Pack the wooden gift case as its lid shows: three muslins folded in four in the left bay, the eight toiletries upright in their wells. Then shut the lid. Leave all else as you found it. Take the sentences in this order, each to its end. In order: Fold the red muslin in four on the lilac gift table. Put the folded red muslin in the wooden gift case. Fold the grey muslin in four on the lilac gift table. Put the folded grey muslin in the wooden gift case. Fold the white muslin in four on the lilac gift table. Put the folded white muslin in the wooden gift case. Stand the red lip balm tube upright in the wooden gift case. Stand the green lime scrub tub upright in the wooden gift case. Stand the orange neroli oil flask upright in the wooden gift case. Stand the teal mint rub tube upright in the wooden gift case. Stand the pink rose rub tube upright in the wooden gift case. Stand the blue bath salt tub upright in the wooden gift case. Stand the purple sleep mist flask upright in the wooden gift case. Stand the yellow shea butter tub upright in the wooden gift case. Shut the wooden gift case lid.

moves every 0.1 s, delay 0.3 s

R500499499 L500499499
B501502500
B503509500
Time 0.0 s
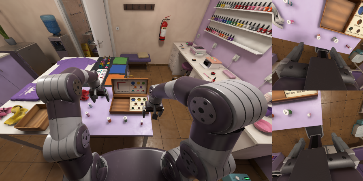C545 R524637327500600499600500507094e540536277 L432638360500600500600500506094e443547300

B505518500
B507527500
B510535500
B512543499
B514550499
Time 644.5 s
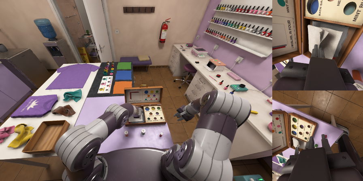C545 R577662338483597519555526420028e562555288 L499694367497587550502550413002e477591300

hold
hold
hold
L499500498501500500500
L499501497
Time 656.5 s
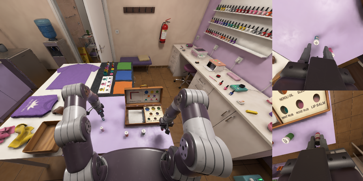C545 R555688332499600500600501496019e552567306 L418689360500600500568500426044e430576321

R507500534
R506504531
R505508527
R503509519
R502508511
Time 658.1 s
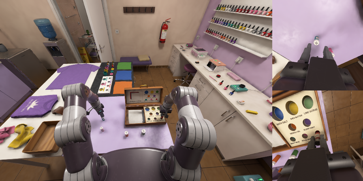C545 R560692359499600500600501496019e554578319 L418689360500600500568500426044e430575321

R500504499
R500504499
R500504499
R500503499
R500503499
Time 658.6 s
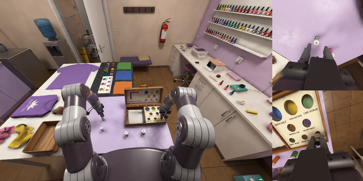C545 R560695359499600500600501496019e554580320 L418689360500600500568500426044e430575321

R500504499
R500504499
R500504499
R500504499
R500504499
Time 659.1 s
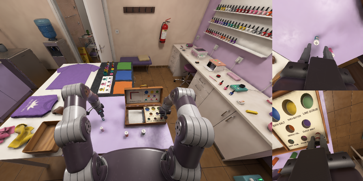C545 R560697359499600500600501496019e555582321 L418689360500600500568500426044e430575320

R500504499
R500504499
R501504499
R501503499
R500501499
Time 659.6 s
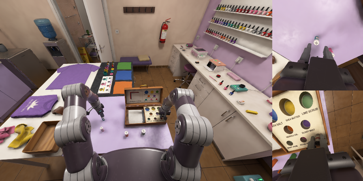C545 R560700359499600500600501496019e555584322 L418689360500600500568500426044e430575320

hold
hold
R500500499500500500513
hold
hold
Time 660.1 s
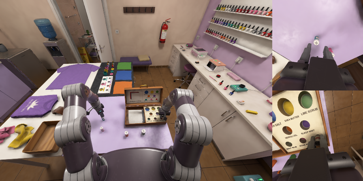C545 R560701359499600500600501496019e555585322 L418689360500600500568500426044e430575321

hold
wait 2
R500498499
R500494499
R500489499
R500484499
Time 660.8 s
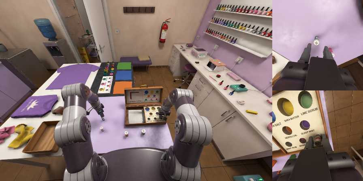C545 R560700359499600500600501496032e555585322 L418689360500600500568500426044e430575320

R500483499
R500483499
R499485498500500500503
R497487496500499500500
R489489491500497500506
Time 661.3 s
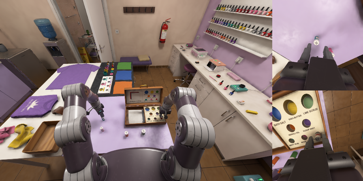C545 R560693359499600500600501496032e554579319 L418689360500600500568500426044e430575321

R477490482500496500500
R468492476500496499504
R465494473499495500500
R465497474499496500500
R468500477500497500500e481496487 Le500501502
